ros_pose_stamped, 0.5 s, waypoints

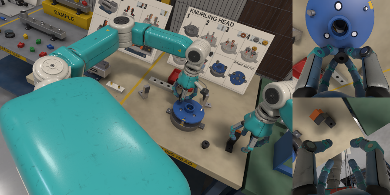R 461 -185 135, 0 -1 -100, -86 -52 1, 50, tips 0 -32 123, 32 0 123, 0 31 123, -32 0 123. L 475 92 92, 1 -1 -100, -83 -56 0, 21, tips 0 17 122, 17 0 123, 0 -17 122, -17 0 123. Base. Camera -79 -217 681, 52 47 -72, 76 -64 13
right_pose: {position: {x: 0.4607, y: -0.1848, z: 0.1345}, orientation: {x: 0.871, y: -0.491, z: 0.000, w: 0.004}}
right_gripper: {position: 0.0499}
right_thumb: {thumb_x: 0.0000, thumb_y: -0.0319, thumb_z: 0.1235}
right_index: {index_x: 0.0318, index_y: 0.0000, index_z: 0.1235}
right_middle: {middle_x: 0.0000, middle_y: 0.0314, middle_z: 0.1230}
right_ring: {ring_x: -0.0316, ring_y: 0.0000, ring_z: 0.1231}
left_pose: {position: {x: 0.4752, y: 0.0921, z: 0.0921}, orientation: {x: 0.884, y: -0.467, z: 0.005, w: 0.001}}
left_gripper: {position: 0.0210}
left_thumb: {thumb_x: 0.0000, thumb_y: 0.0174, thumb_z: 0.1224}
left_index: {index_x: 0.0169, index_y: 0.0000, index_z: 0.1227}
left_middle: {middle_x: 0.0000, middle_y: -0.0170, middle_z: 0.1224}
left_ring: {ring_x: -0.0174, ring_y: 0.0000, ring_z: 0.1226}
base: {forward: 0.0000, left: 0.0000, turn_left: 0.000}

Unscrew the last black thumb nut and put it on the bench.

right_gripper: {position: 0.0505}
right_thumb: {thumb_x: 0.0000, thumb_y: -0.0322, thumb_z: 0.1234}
right_index: {index_x: 0.0319, index_y: 0.0000, index_z: 0.1234}
right_middle: {middle_x: 0.0000, middle_y: 0.0323, middle_z: 0.1229}
right_ring: {ring_x: -0.0322, ring_y: 0.0000, ring_z: 0.1230}
left_pose: {position: {x: 0.4750, y: 0.0913, z: 0.0927}, orientation: {x: 0.994, y: 0.109, z: 0.002, w: 0.001}}
left_gripper: {position: 0.0065}
left_thumb: {thumb_x: 0.0000, thumb_y: 0.0019, thumb_z: 0.1137}
left_index: {index_x: -0.0061, index_y: 0.0000, index_z: 0.1086}
left_middle: {middle_x: 0.0000, middle_y: 0.0057, middle_z: 0.1087}
left_ring: {ring_x: 0.0063, ring_y: 0.0000, ring_z: 0.1084}
base: {forward: 0.0003, left: 0.0000, turn_left: 0.000}
